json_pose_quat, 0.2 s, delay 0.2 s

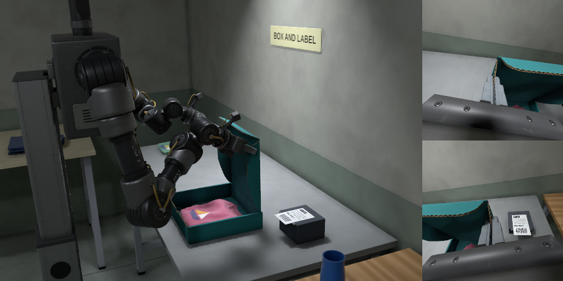R 536 -131 302, 85 19 -50, 22 -98 0, 2. L 532 157 300, 86 -14 -50, -16 -99 0, 2. Base. Camera -38 -1381 781, 31 90 -30, 94 -34 -4
{"right": {"position": [0.536, -0.131, 0.302], "rotation": [0.054, -0.860, -0.094, -0.498], "gripper": 0.002}, "left": {"position": [0.532, 0.157, 0.300], "rotation": [0.040, 0.862, -0.069, 0.500], "gripper": 0.002}, "base": [0.000, 0.000, 0.000]}

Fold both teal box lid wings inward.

{"right": {"position": [0.538, -0.138, 0.302], "rotation": [0.100, -0.847, -0.173, -0.492], "gripper": 0.000}, "left": {"position": [0.533, 0.154, 0.300], "rotation": [0.038, 0.863, -0.070, 0.500], "gripper": 0.001}}
